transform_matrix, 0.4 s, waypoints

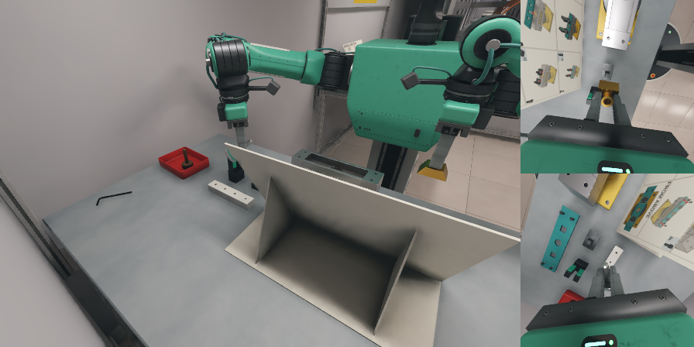R 561 -273 179, -5 5 -100, 76 65 -1, 11. L 435 138 216, 0 0 -100, -100 0 0, 22. Base. Camera 992 121 474, -66 -51 -55, -60 80 -2
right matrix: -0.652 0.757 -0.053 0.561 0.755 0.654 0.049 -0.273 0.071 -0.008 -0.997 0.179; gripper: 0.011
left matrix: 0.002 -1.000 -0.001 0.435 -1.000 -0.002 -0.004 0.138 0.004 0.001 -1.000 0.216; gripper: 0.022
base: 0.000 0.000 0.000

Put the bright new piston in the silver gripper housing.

right matrix: -0.356 0.915 -0.189 0.496 0.812 0.403 0.423 -0.196 0.463 -0.003 -0.886 0.205; gripper: 0.000
left matrix: 0.002 -1.000 -0.001 0.435 -1.000 -0.002 -0.003 0.138 0.003 0.001 -1.000 0.217; gripper: 0.000
